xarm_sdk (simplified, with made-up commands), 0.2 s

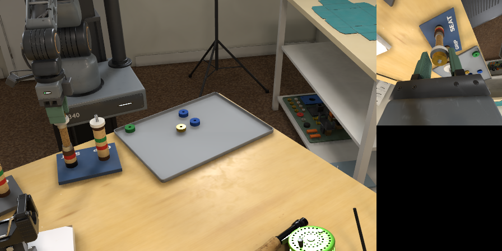R 413 -92 181, 0 0 -100, -96 29 0, 39. Base. Camera 1396 -92 729, -79 28 -55, 36 93 -4
arm.set_servo_cartesian([412.8, -92.0, 180.8, 180.0, 0.0, -106.6])
arm.set_gripper_position(355)
base.move(0.0, 0.0, 0.0)

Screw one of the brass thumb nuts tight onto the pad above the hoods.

arm.set_servo_cartesian([412.8, -91.9, 180.8, 180.0, 0.0, -79.6])
